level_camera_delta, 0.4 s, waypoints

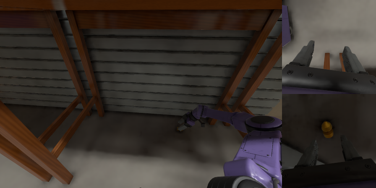R 302 687 543, -46 88 13, -29 0 -96, 56. L -446 427 -22, 0 100 0, -96 0 28, 70. Base. Head -29 36. Camera 745, 0 58 81, 100 0 0

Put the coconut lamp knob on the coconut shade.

R501536499501499500490 L500500500 B500500500
